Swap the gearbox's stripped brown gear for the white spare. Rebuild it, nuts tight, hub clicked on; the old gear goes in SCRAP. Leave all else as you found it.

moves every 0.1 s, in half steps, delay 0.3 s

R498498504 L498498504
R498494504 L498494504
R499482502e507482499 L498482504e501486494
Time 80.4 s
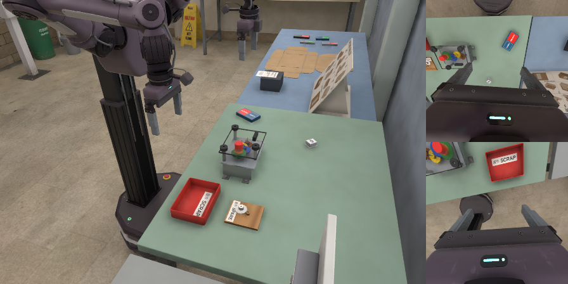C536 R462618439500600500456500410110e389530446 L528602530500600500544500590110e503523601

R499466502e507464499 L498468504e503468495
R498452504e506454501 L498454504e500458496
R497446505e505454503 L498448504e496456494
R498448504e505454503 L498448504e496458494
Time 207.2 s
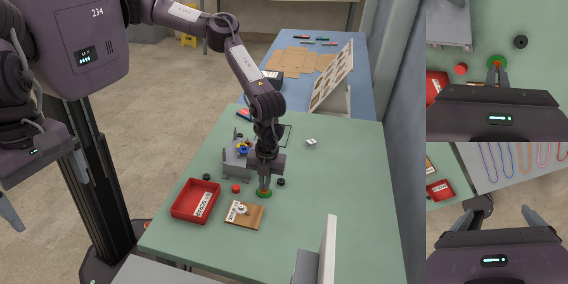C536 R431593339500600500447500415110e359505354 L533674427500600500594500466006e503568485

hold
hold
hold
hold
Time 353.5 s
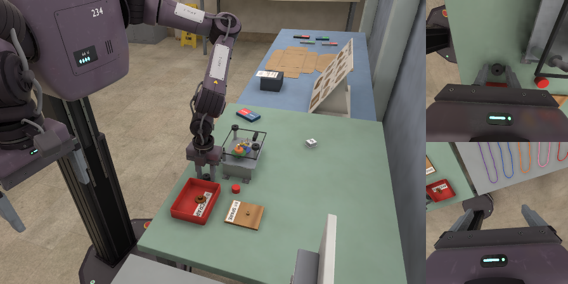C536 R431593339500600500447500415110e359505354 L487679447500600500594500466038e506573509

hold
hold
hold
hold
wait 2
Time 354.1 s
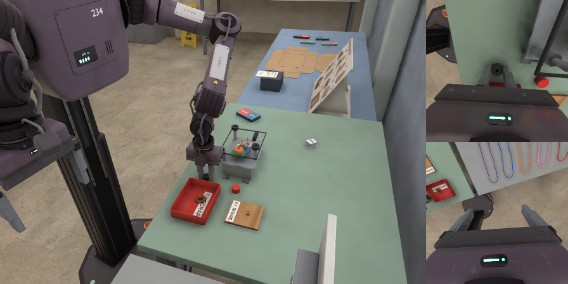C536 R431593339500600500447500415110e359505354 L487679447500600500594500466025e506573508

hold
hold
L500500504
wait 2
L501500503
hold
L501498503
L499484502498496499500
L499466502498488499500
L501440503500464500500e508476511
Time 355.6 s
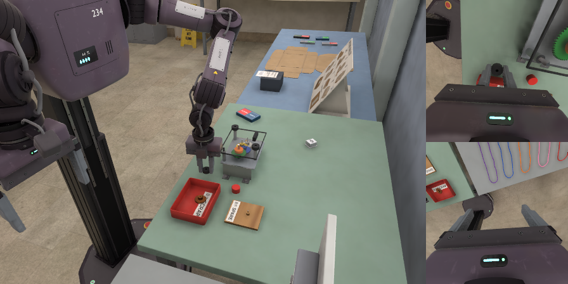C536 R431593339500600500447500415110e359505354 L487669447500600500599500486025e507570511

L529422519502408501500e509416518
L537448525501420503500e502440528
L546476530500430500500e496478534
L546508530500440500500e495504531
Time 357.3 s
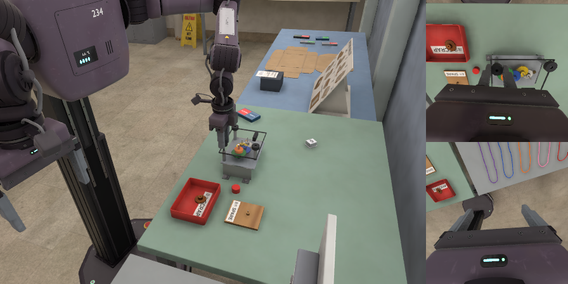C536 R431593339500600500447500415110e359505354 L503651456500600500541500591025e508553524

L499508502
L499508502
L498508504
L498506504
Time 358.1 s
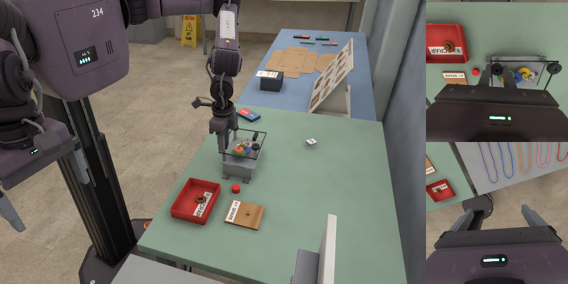C536 R431593339500600500447500415110e359505354 L503654456500600500542500591025e508554523

L499500502500596500500e503486490
L499500502500614500500
L499500502500614500500e504480488
L499500502500614500500
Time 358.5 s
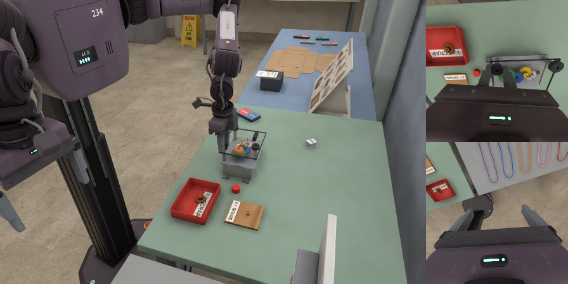C536 R431593339500600500447500415110e359505354 L502655456500600500554500584025e508554523

L499500502500616500500e504482484
L499500502500616500500
L499500502500614500500e502480483
L499500502500614500500
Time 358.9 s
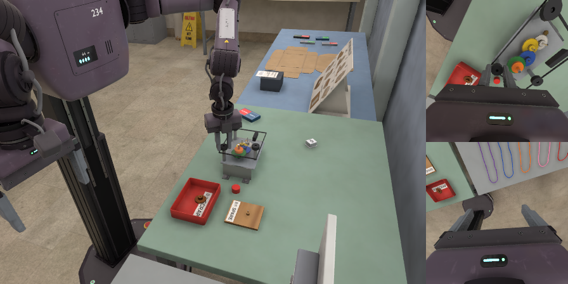C536 R431593339500600500447500415110e359505354 L502655456500600500599500514025e509550521

L499500502500616500500e501496494
L499500502500616500500
L499500502500616500500e501498494
L501500503500616500500
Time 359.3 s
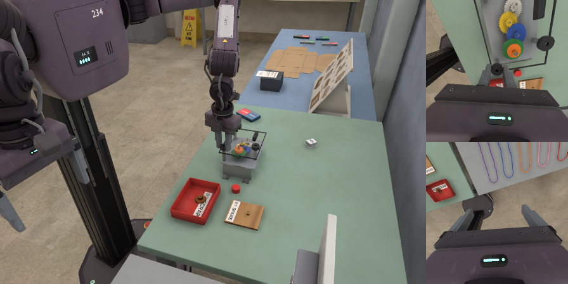C536 R431593339500600500447500415110e359506354 L502655456500600500574500433025e509546518

L501500503500616500500e500502496
L501500503500614500500e500510500
L499500502500614500500
L499500502500616500500e501502494
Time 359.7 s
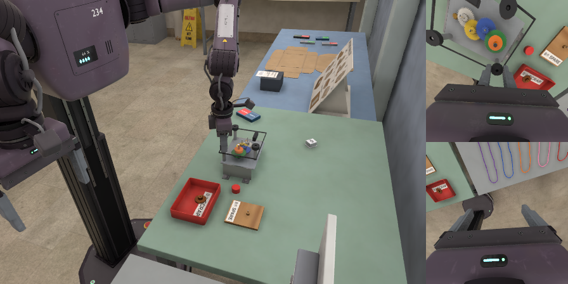C536 R431593339500600500447500415110e359505354 L502655456500600500507500400025e509545518

L499500502500616500500
L499500502500614500500e501502498
L499500502500616500500
L499500502500616500500e501502498
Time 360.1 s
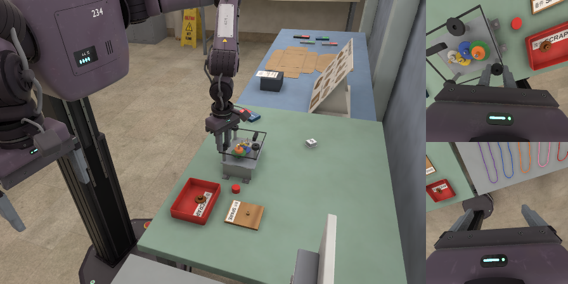C536 R431593339500600500447500415110e359505354 L502655456500600500421500439025e509545518

L499500502500616500500e500506496
L499500502500614500500
L499500502500608500510e501504498
L499500502500568500509
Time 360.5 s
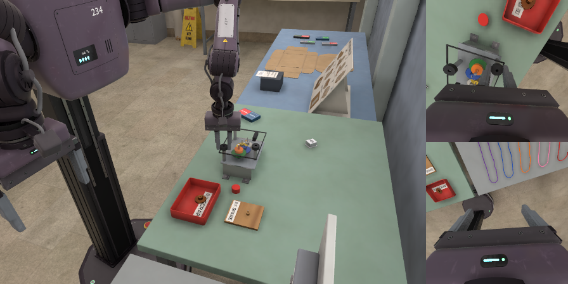C536 R431593339500600500447500415110e359505354 L502655456500600500402500521025e509545518

hold
hold
L499500502500492500500
L499500502500452500500
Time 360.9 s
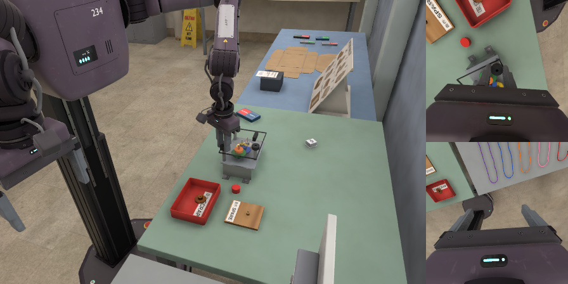C536 R431593339500600500447500415110e359505354 L502655456500600500441500580025e509546518

L499498502500408500500
L498498504500388500500
L498500504501384498500
L499500502501384498500
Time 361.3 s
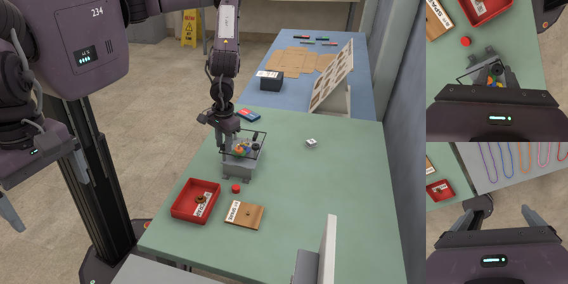C536 R431593339500600500447500415110e359505354 L503655456500600500430500571034e509547519

L499498502498386499500
L499498502498386499500e498514508
L499500502500384500500
L499500502500384500500
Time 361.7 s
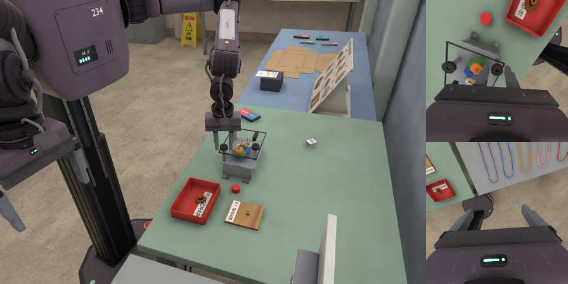C536 R431593339500600500447500415110e359505354 L502655456500600500400500493034e509552521

L498500504500384500500
L498498504500386500500e498512499
L499498502500386500500
L500500500500386500500
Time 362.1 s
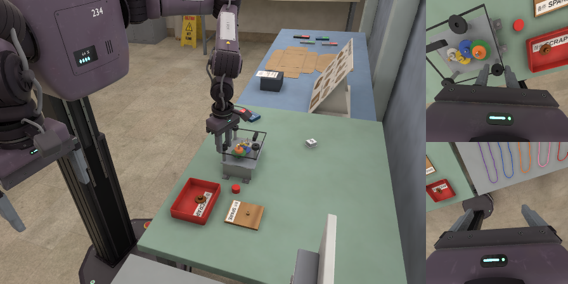C536 R431593339500600500447500415110e359505354 L503655456500600500441500419034e508555523

L499500502500384500500
L498498504500384500500
L498498504500386500500e498510499
L499500502500386500500e501502494
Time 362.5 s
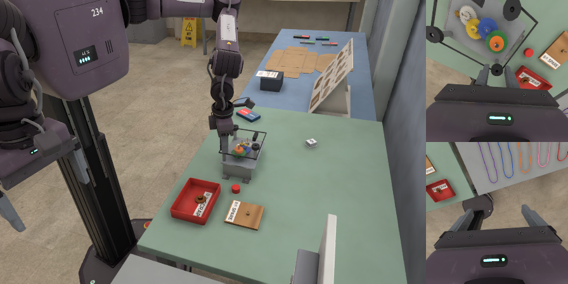C536 R431593339500600500447500415110e359505354 L503655456500600500523500403034e507559524

L497500501500386500500e503494495
L497500501500384500500
L499498502500384500500e500504496
L499498502500384500500e503494495
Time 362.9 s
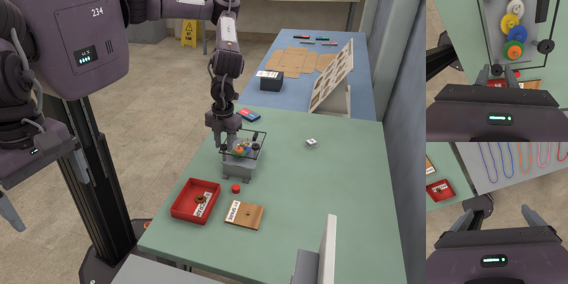C536 R431593339500600500447500415110e359505354 L503655456500600500589500455034e507561525

L499498502500384500500
L499500502500386500500
L499500502500392500466e498510504
L498498504500434500500
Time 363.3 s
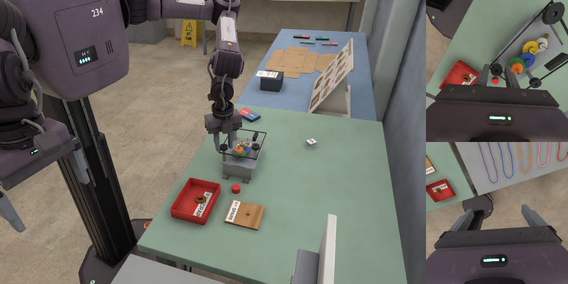C536 R431593339500600500447500415110e359505354 L503655456500600500592500540034e507560525

L498498504500476500500
hold
hold
hold
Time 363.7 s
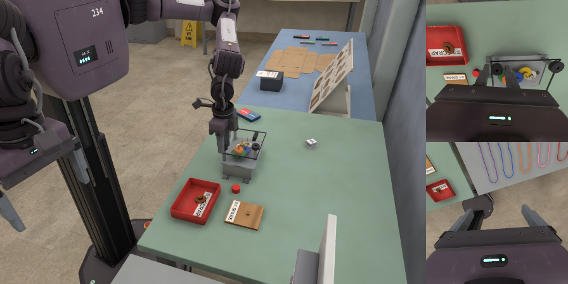C536 R431593339500600500447500415110e359505354 L503655456500600500543500590034e506562526

hold
hold
L499500502500550500500
L499500502500598500500
L499500502500614500500e505484489
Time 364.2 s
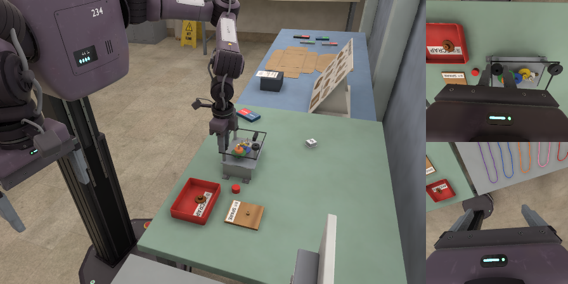C536 R431593339500600500447500415110e359505354 L503655456500600500541500591025e506562526

L499500502500614500500
L499500502500616500500
L499500502500616500500
L501500503500614500500e504482491
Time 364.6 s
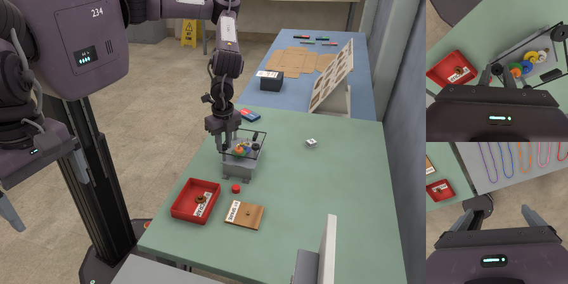C536 R431593339500600500447500415110e359505354 L502655456500600500589500545025e507560525

L501500503500614500500
L501500503500616500500
L501500503500616500500e504482488
L501500503500616500500
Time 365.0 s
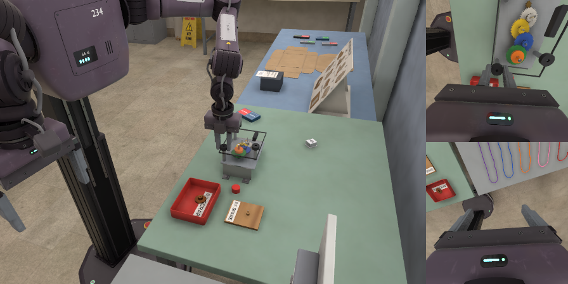C536 R431593339500600500447500415110e359505354 L502655456500600500592500461025e508557524

L501500503500616500500
L501500503500614500500
L501500503500614500500e503480486
L501500503500614500500
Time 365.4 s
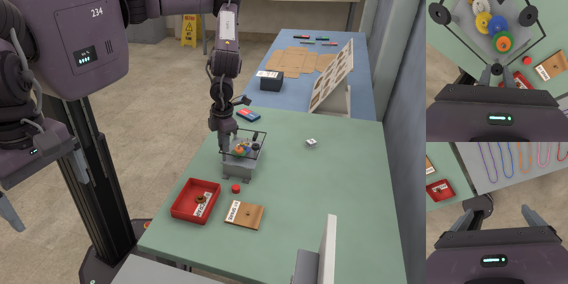C536 R431593339500600500447500415110e359505354 L502655456500600500528500404025e508554522

L501500503500616500500
L501500503500616500500e502480487
L499500502500616500500
L499500502500614500500
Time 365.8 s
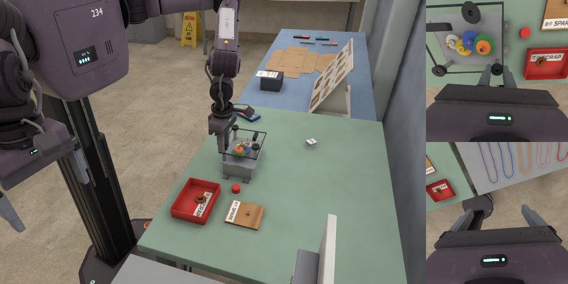C536 R431593339500600500447500415110e359505354 L502655456500600500445500416025e509550521

L499500502500614500500e501494489
L499500502500616500500
L499500502500616500500e501504498
L499500502500614500500
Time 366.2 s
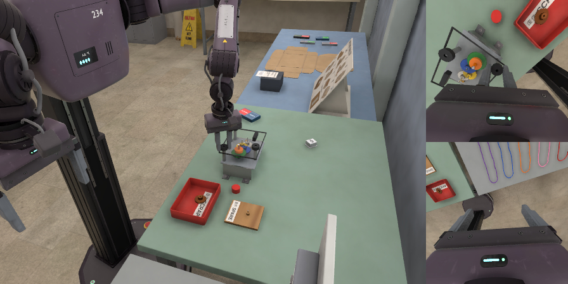C536 R431593339500600500447500415110e359506354 L502655456500600500401500488025e509546518

L499500502500606500510
L499500502500568500509
hold
L499500502500504500500
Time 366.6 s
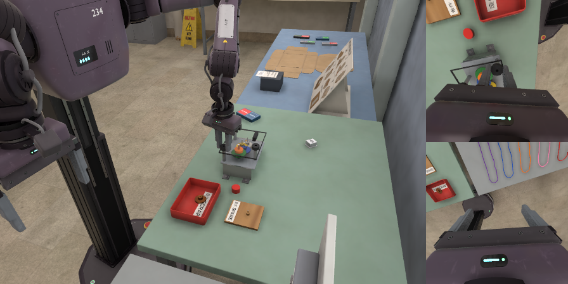C536 R431593339500600500447500415110e359505354 L502655456500600500427500568025e509545518

hold
hold
L499498502500492500500
L499498502500450500500
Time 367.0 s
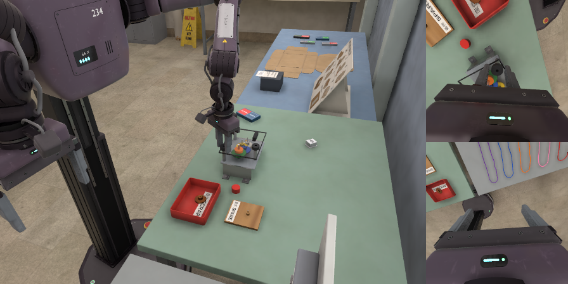C536 R431593339500600500447500415110e359505354 L503655456500600500442500581034e509544517

L498498504500408500500
L498500504498388499500
L499500502498384499500
L499500502500386500500
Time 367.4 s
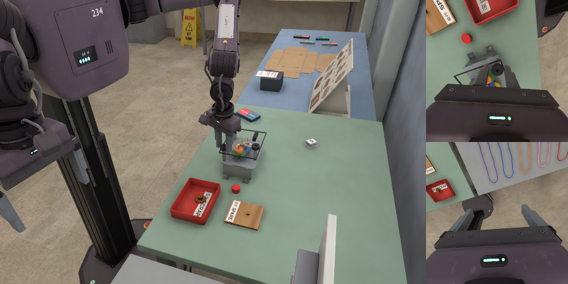C536 R431593339500600500447500415110e359505354 L503655456500600500423500564034e509545517

L499498502500386500500e499516502
L499498502500384500500
L499498502500384500500
L499500502500386500500
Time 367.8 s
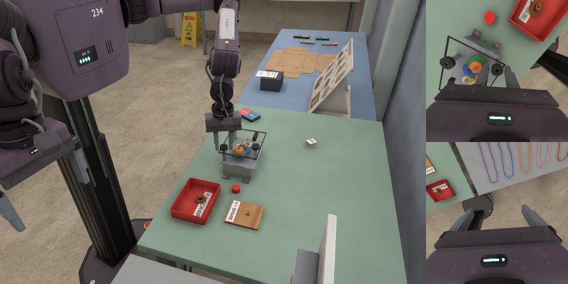C536 R431593339500600500447500415110e359505354 L502655456500600500401500483034e509550521

L499500502500386500500e499512502
L498500504500384500500
L499498502500384500500
L497500501500386500500
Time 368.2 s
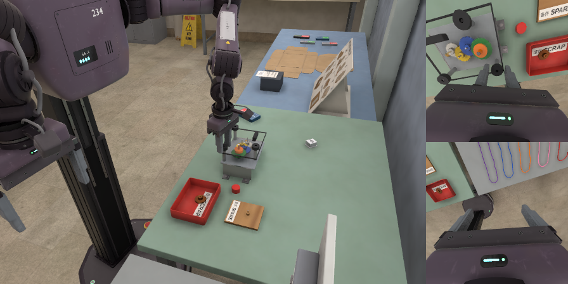C536 R431593339500600500447500415110e359505354 L503655456500600500440500420034e508554523

L499498502500386500500
L499498502500384500500e498514499
L498500504500384500500
L497500501500384500500
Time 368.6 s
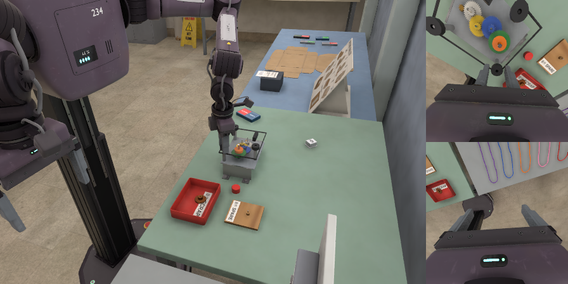C536 R431593339500600500447500415110e359505354 L502655456500600500534500406034e507558524

L498500504500386500500e497514496
L499498502500386500500e501500494
L499498502500384500500e502496492
L499498502500384500500
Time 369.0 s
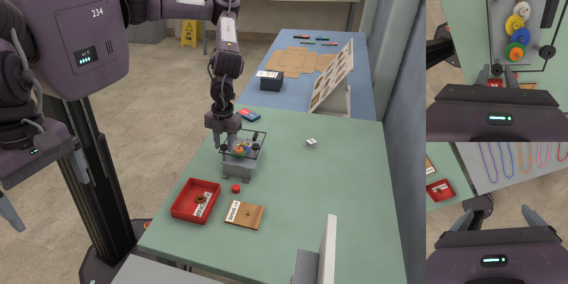C536 R431593339500600500447500415110e359505354 L502655456500600500594500466034e507561525

L499500502500384500500e499508502
L499500502500384500500
L499498502500394500466
L499498502500434500500
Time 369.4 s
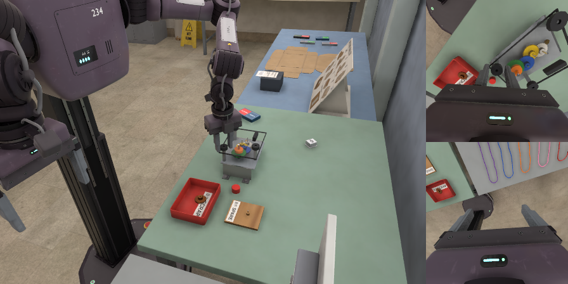C536 R431593339500600500447500415110e359505354 L503655456500600500587500550034e507562525

L499500502500476500500
hold
hold
hold
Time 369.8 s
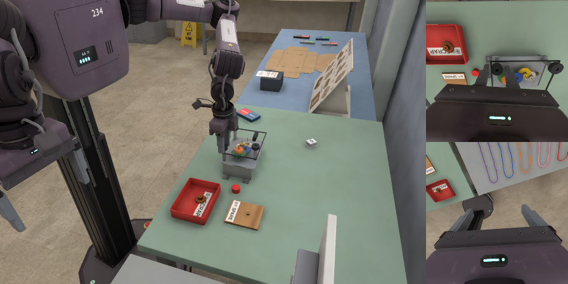C536 R431593339500600500447500415110e359505354 L503655456500600500541500591034e506564526

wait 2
L498498504500548500500e504488497
L499498502500598500500e509468487
L498498504500616500500
L498498504500616500500e505478489
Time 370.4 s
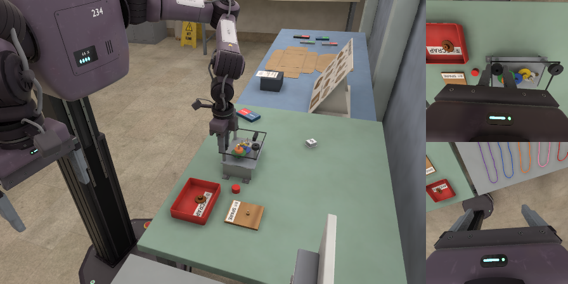C536 R431593339500600500447500415110e359505354 L503655456500600500541500591025e506564526

L498498504500614500500
L498498504500614500500
L500498504500616500500e504482488
L500498504500616500500
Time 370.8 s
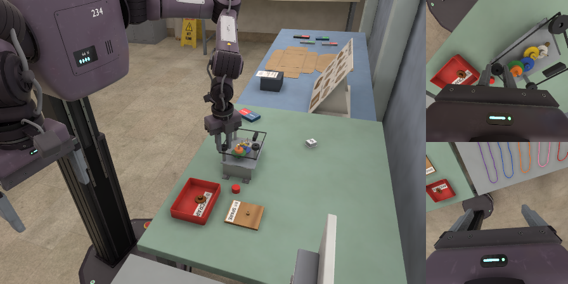C536 R431593339500600500447500415110e359505354 L503655456500600500594500534025e507559524

L501498503500616500500
L501498503500614500500
L501498503500614500500
L501498503500616500500
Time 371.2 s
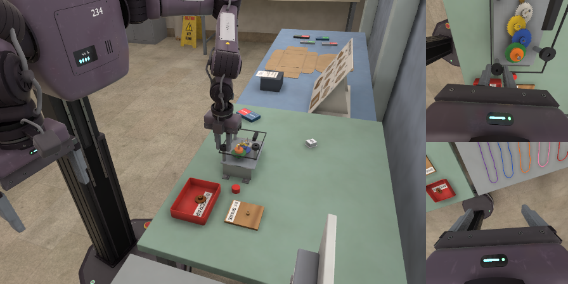C536 R431593339500600500447500415110e359505354 L502655456500600500587500450025e508555523

L501498503502616501500
L501498503502616501500e504480484
L501498503500614500500
L501498503500614500500
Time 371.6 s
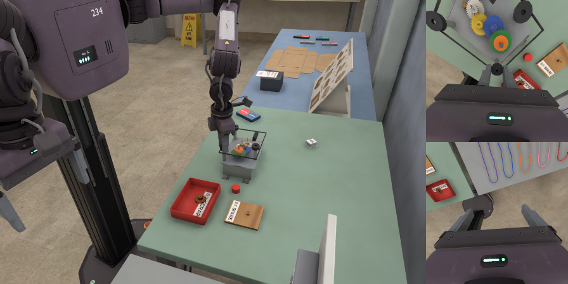C536 R431593339500600500447500415110e359505354 L502655456500600500518500402025e508552522

L501498503500616500500e502480483
L502498501500616500500
L502498501500616500500
L500498500500616500500e501500494
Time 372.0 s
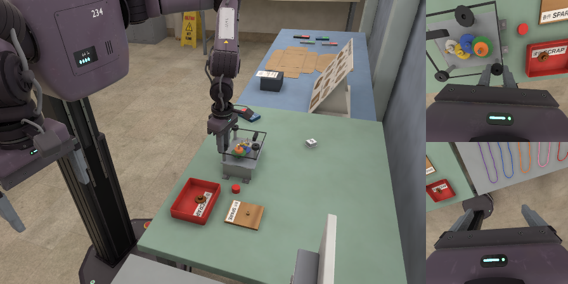C536 R431593339500600500447500415110e359505354 L502655456500600500436500423025e509549520

L500498500500614500500
L500498500498614499500e500500496
L499498502498616499500e500504500
L499498502500608500510
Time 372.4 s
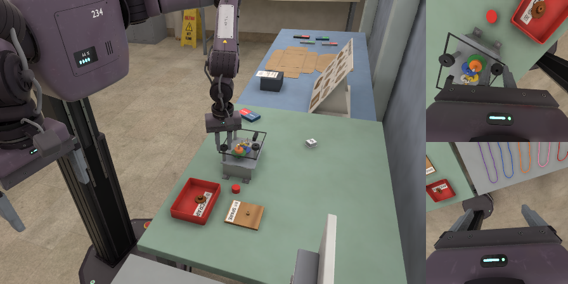C536 R431593339500600500447500415110e359506354 L502655456500600500401500489025e509546518

L499498502500566500509
L499498502500524500500
hold
hold
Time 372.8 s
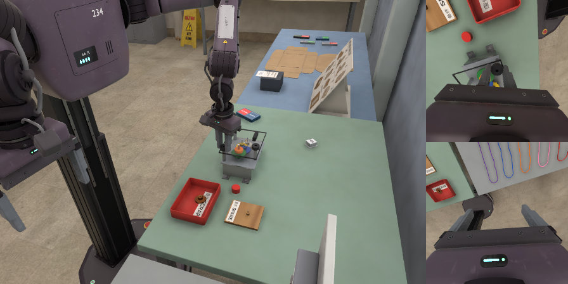C536 R431593339500600500447500415110e359505354 L503655456500600500434500575025e509545518

hold
L497500501500492500500
L497500501498452499500
L499500502498408499500
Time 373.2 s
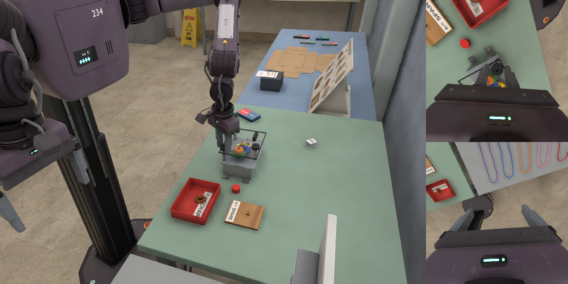C536 R431593339500600500447500415110e359505354 L503655456500600501442500581034e509545517

L500500504500388500500
L498498504500384500500
L498498504500384500500
L499500502500386500500e499518506
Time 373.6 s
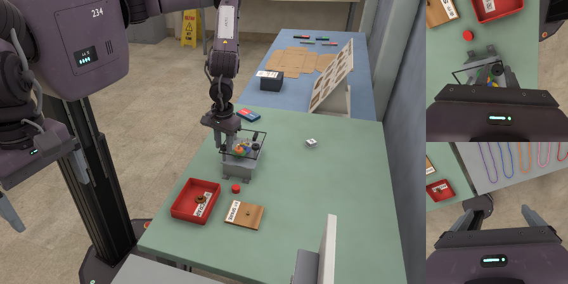C536 R431593339500600500447500415110e359505354 L502655456500600500417500556034e509547519

L499500502500386500500
L499498502500386500500
L499500502498384499500e498514504
L499500502500384500500
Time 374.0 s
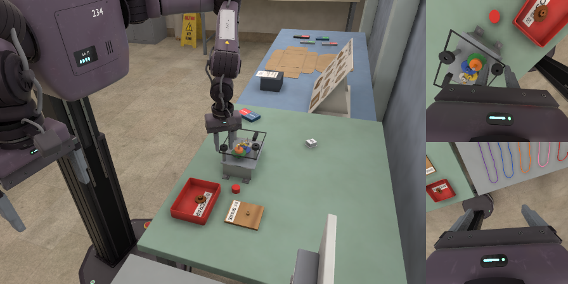C536 R431593339500600500447500415110e359505354 L503655456500600500404500472034e509552521

L499498502500386500500
L499498502500386500500
L496500503500386500500
L497500501500384500500e498512499
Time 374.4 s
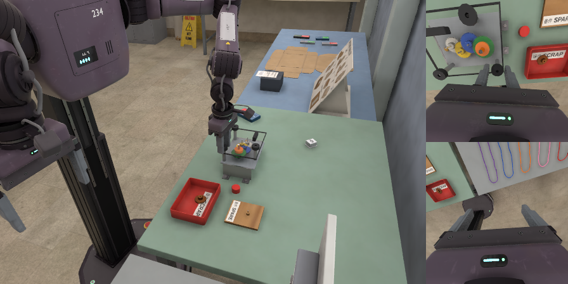C536 R431593339500600500447500415110e359506354 L503656456500600500460500409034e508555523

L499498502500384500500
L499498502500384500500
L498500504500384500500
L499498502500386500500e500506496
